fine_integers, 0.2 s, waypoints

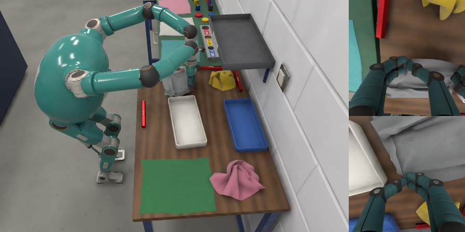R 605 -78 53, 3 -1 -100, 16 99 0, 0, tips 0 -7 144, 12 6 145, -12 6 145. L 617 61 61, 3 0 -100, 6 -100 0, 0, tips 0 6 144, 12 -7 145, -12 -7 145. Base. Camera 460 -1210 1045, 3 68 -74, 100 -6 -1
60540,-7843,5289,2525,30991,-89,0,0,-656,14355,1152,648,14528,-1151,649,14534,61658,6056,6068,-31382,-956,-479,0,0,617,14360,1151,-741,14539,-1151,-672,14529,0,0,0

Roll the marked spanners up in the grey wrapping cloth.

59957,-7705,6789,2367,30911,-24,0,0,-456,14287,1152,402,14433,-1151,372,14447,60977,6095,7869,-31398,-820,-753,1,0,435,14326,1152,-444,14427,-1151,-485,14469,7,-2,0
